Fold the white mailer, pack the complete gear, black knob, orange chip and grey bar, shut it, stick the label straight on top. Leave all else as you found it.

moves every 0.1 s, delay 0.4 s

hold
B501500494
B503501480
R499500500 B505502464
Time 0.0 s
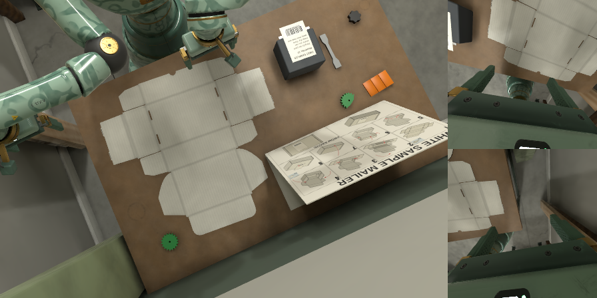C585 R388710279500600500411500455110e438683324 L495710333501600499411500455110e548642381

B506502458
B505502465
B503501482
hold
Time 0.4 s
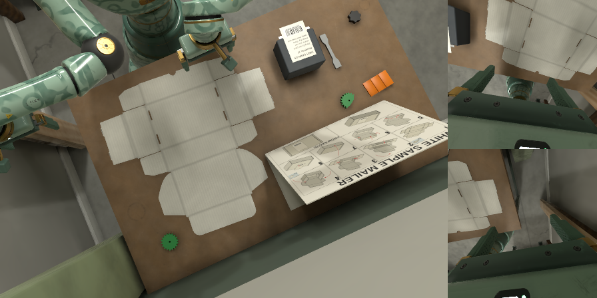C585 R383709280499600500409499458110e436683324 L492710330500600499409500458110e548642378

L501499502
hold
hold
R500500500500500500460 L500517486496518502480
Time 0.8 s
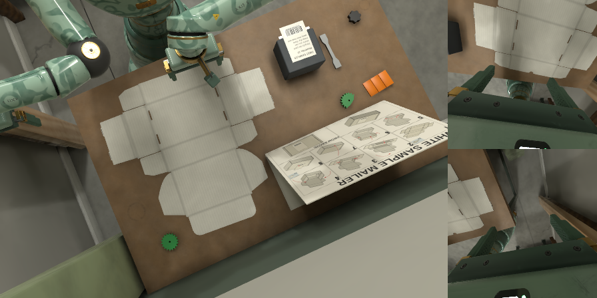C585 R373710283500600500406500466110e428683322 L486710324501600499406500466110e545643365

R500499501500500500460 L502535471492536504500
R501500500500500500460 L503543465490543505500
R500500500500500500460 L502543465490544505500
R499499501500500500460 L501542466489544505500
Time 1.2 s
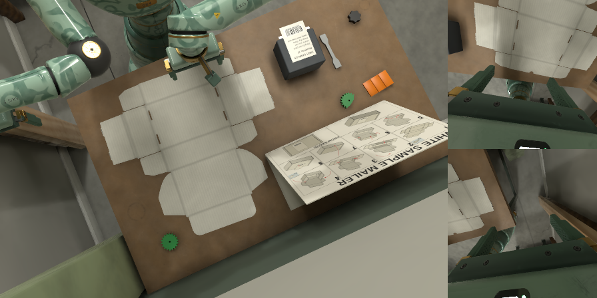C585 R373710283500600500406500466110e428683322 L486710324500600498405500469110e545642365

R499499501500500500470 L500542467488544505500
L500541467488544505500
L501541467489543505500
L501538470490540505500
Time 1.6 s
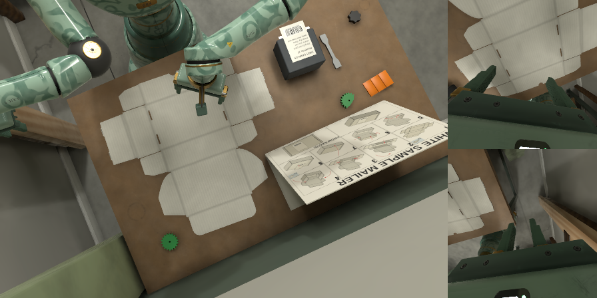C585 R374710283499600500406500466020e428683322 L487728309489599489405493531091e547663364

L501533475491534504500
L500520485494520502500
L500507495497507501500
L500500499
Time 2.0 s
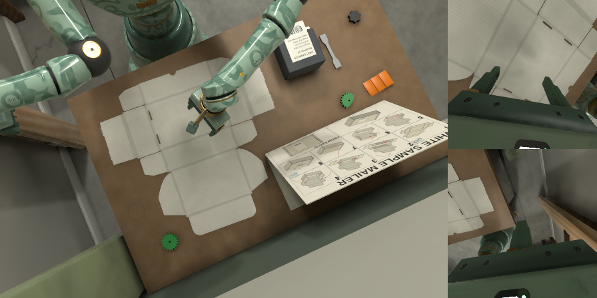C585 R373710283499600500406500466000e428683322 L488745295473596487443495582090e542682364

hold
hold
hold
hold
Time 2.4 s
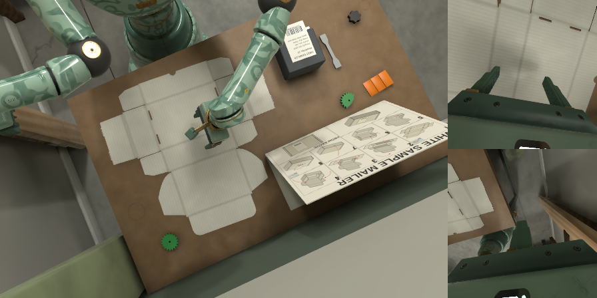C585 R373710283499600500406500466000e428683322 L488752290467594489466499594090e535689362

R497499502500500501500
R492499503501499504500
R487498505503497507500
R481497507504496509500
R476494509505496512500
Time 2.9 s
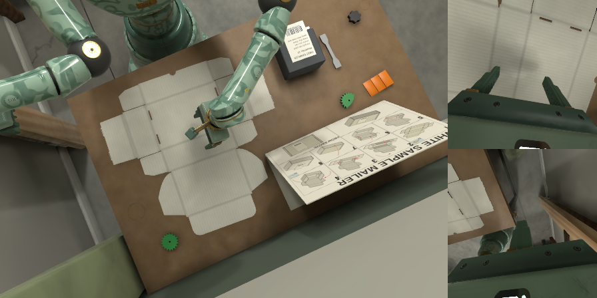C585 R373710283499600500406500466000e428683322 L488752290468594488465500594090e535689362

R472492511507495515500
R469489513509494518500e487519500
R466485514511493521500e485523501
R464480515513492523500e483523502
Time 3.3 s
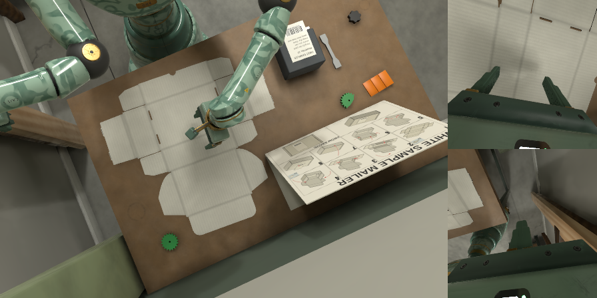C585 R367709286488599504408491461000e427685322 L488752290468594488465500594090e535689362

R464473516515492525500e482524503
R466466516518491528500e479526505
R470460516521491530500e477529508
R477453513524491532500e475530510
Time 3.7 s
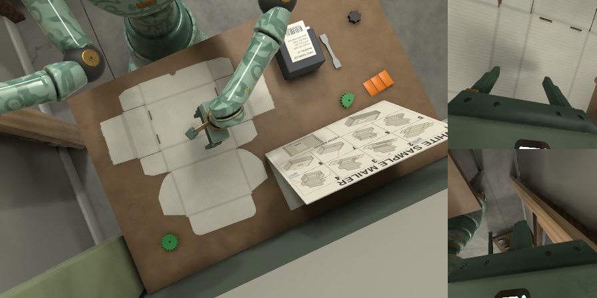C585 R353703291460590516418472450000e422692322 L488752290468594488465500594090e535690362

R486447510527491535500e473531513
R498443505529492537500e470532516
R513442500532494539500e467532519
R530445495534495541500e465531522
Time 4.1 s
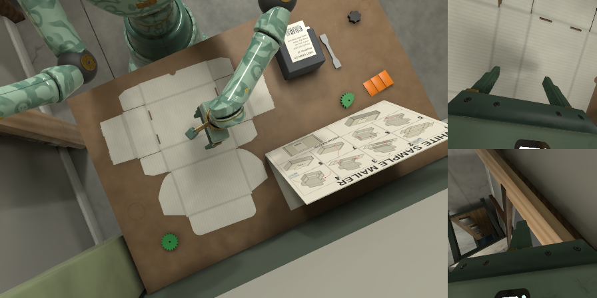C585 R340688297425560529440459431000e413703324 L488752290468594488465500594090e535689362

R548451489535496543500e463530526
R566461484535497546500e460527528
R582477482532497548500e459523530
R595495484527495548500e459518529
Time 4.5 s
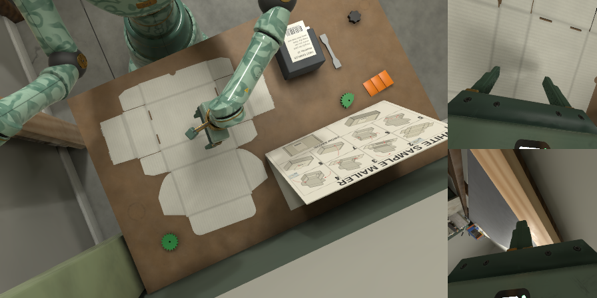C585 R342664298405497532470470409000e401716330 L488752290468594488465499594090e535689362

R603511489522490547500e459512525
R603525496516484544500e461506519
R600535505512477541500e464501512
R597542513510471537500e467496505
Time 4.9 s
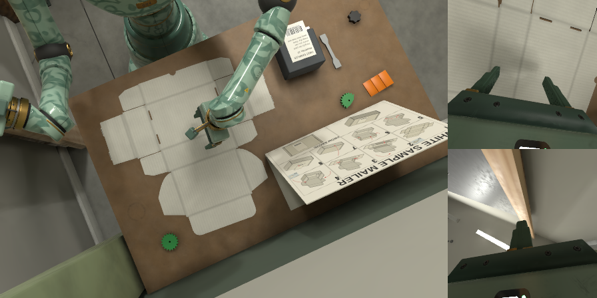C585 R372651292432428509485502401000e385727341 L488752290468594488465500594090e535689362

R595545521511467534500e472492497
R596546528512465535500e478488489
R598546535512465537500e485486482
R593544539511467538500e493485477
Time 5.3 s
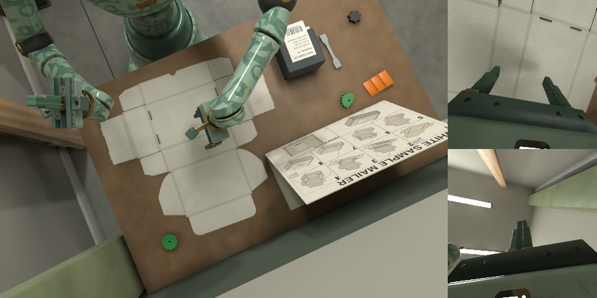C585 R416663292489403479505520402000e370730349 L488753290468594488465499594090e535689362

R584542543509471538500e499484475
R572543546507474537500e503483474
R560546549504476537500e505482473
R547551552502477538500e506481473
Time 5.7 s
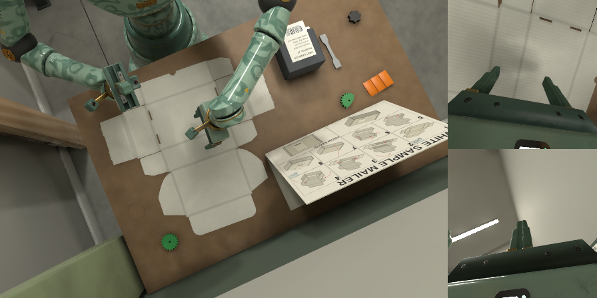C585 R456683305549417473533547418000e362727345 L488752290468594488465500594090e535689362

R533557552501478539500e506480474
R519561550499480539500e506480475
R506562545497482538500
R494560538495484537500
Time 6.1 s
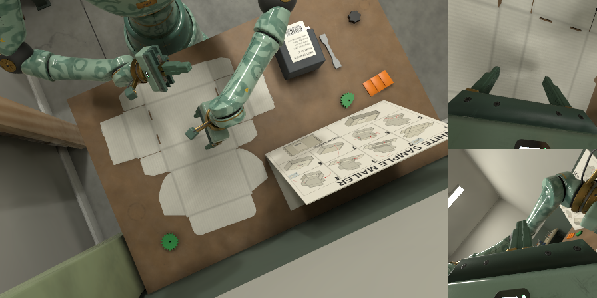C585 R485703325590458493528570435000e363721336 L488752290468594488465500594090e535689362

R485555531493485536500e509479480
R480547523490485533500e511481482
R477537515488485530500e514482483
R477529508487485527500e515483485
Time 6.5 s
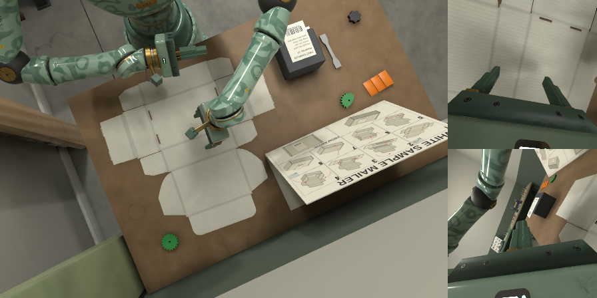C585 R491729345597511519504578438000e366714326 L488752290468594488465500594090e535690362

R478521504487485524500e517485487
R479514500487484521500e517486488
R480507498487484518500e517487489
R481502495487484516500e517488491
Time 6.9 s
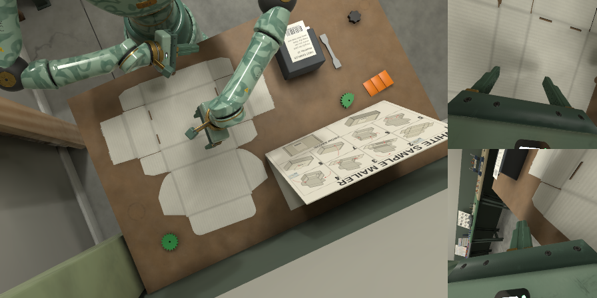C585 R482748353576556532484565425000e370706320 L488752290468594488465500594090e535689362

R481498494488483515500e517488492
R482495493489483514500e516489493
R484493493490484512500e516489494
R485492492490484511500e515490494
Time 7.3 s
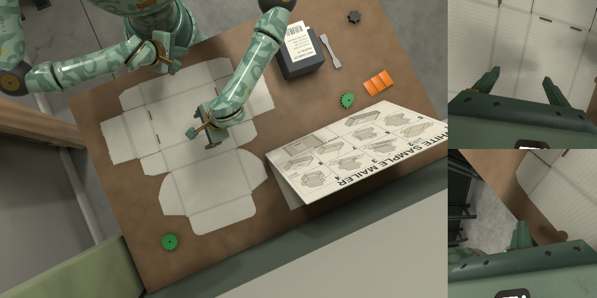C585 R472754353549581533487544411000e376701315 L488753290468594488465499594090e535689362

R486491491491485510500e514490495
R488490491492486509500e512491496
R489490491492487508500e511491497
R490491492493488507500e510492497
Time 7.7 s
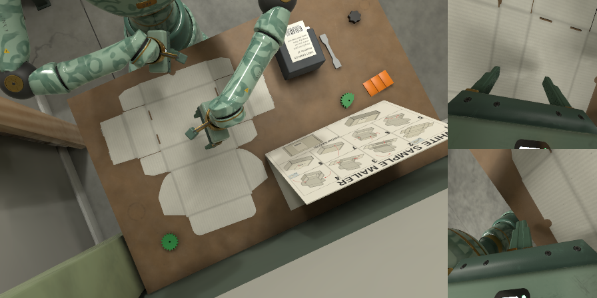C585 R465753349525593528502529404000e382697312 L488752290468594488465500594090e535689362

R492492492494489506500e509493497
R493493493495490505500e507494498
R495493494496492504500e506495499
R496494495497494503500e505496499
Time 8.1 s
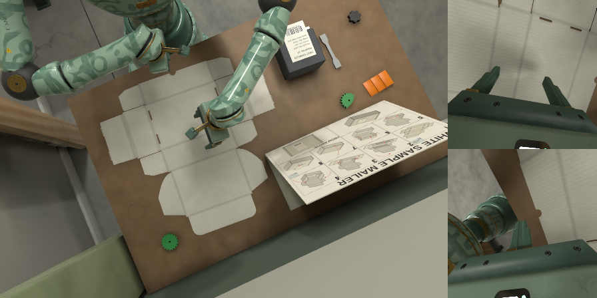C585 R459749345507598520519518404000e387693311 L488752290468594488465500594090e535689362

R497496496497495503500e504497499
R497497498498497502500e503498499
hold
hold
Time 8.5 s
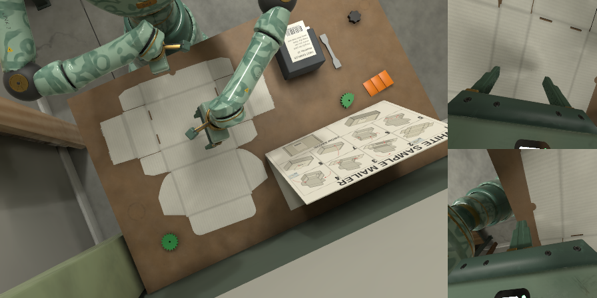C585 R457746342499599514531514406000e390691310 L488752290468594488465500594090e535689362

R500500500
hold
hold
R500520501500499500500 L500517501
R500539502 L500533501
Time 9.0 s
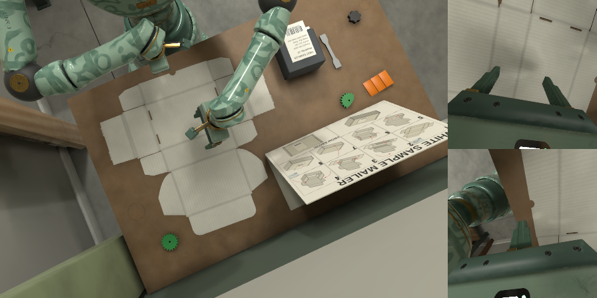C585 R456745341496599512534512407000e391690309 L488752290468594488465500594090e535689362

R500541502 L499534502
R500531501 L500522501
R500523500 L500515502
R500516498
R500509498
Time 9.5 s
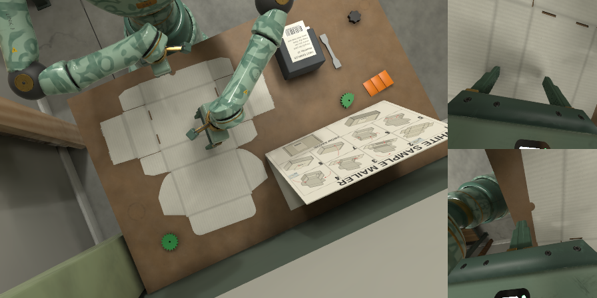C585 R456754342495599512535513407000e390695312 L488760290467594489465499594090e533693362

hold
hold
R503503491
R505501485e501501501
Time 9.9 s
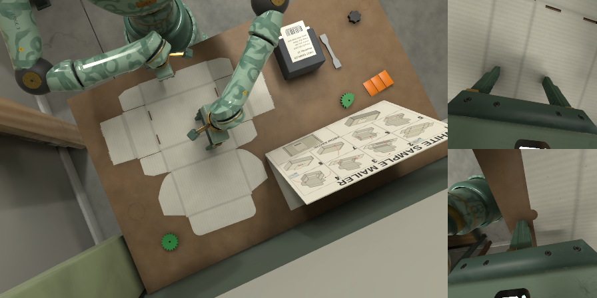C585 R455764342496599512535512407000e389701315 L488762290467594487465500594089e531694363

R506501484
R503500493
R502498496
R502495496
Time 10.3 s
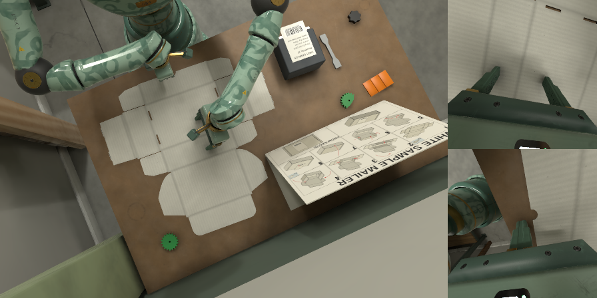C585 R456764342495599512535513407000e390701315 L488762290467594487465501594089e531694362

R502492496499500499500
R502490495497500499500
R502488494494500498500
R503486492492500496500
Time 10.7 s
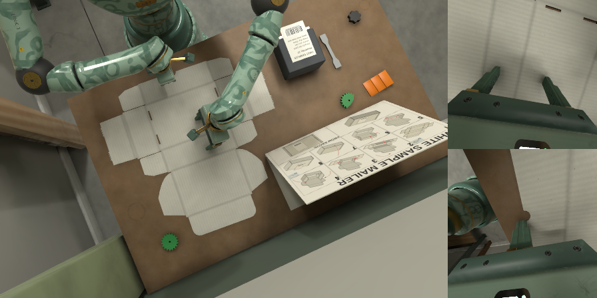C585 R457764339495599512535513407000e390701315 L488762290467594487465500594089e531694362

R504484490488500495500
R505482487485500494500
R506482484484500490500
R507483483485501486500
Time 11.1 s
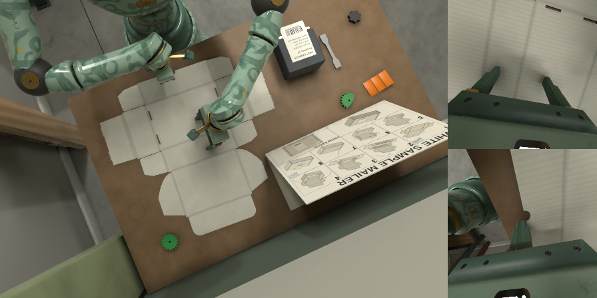C585 R457760339496600508535509407000e390699314 L488762290467594487465500594089e531694362

R504488491487502482500
R499496503491502481500
R494509517497501483500
R491519524501501487500
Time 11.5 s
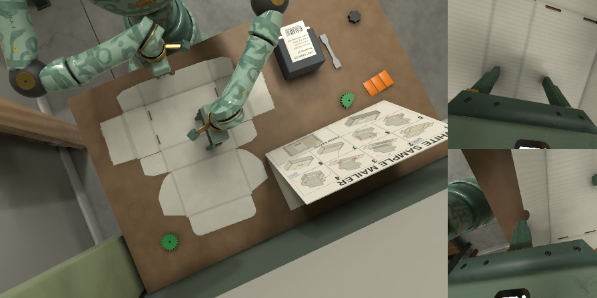C585 R458753336506599490535488407000e389696312 L488762290467594487465501594089e531694362

R494524519502500493500
R498524507
R503517493
R505506484
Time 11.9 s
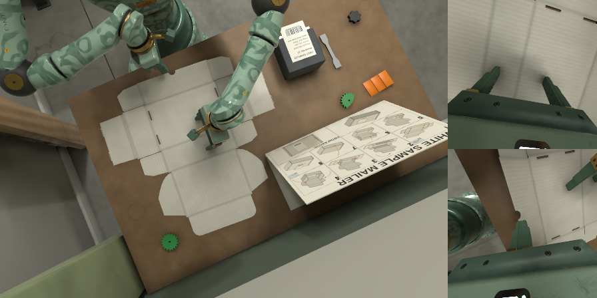C585 R458752337530593477527469409000e378701315 L488762290467594487465500594089e531694363

R506495482
R505487484500500502500
R506482483498500505500
R509480477497500508500
